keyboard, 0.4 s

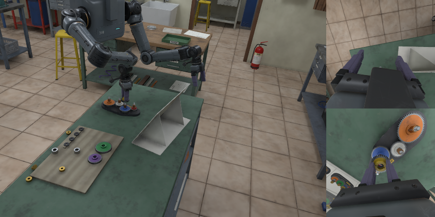R -175 908 1527, 0 100 0, -49 0 87, 31. L 311 805 1622, 27 94 -21, -61 0 -79, 94. Base. Camera 1031, 4 54 84, 100 -8 0

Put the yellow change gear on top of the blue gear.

R> a1 f7 s1 x31
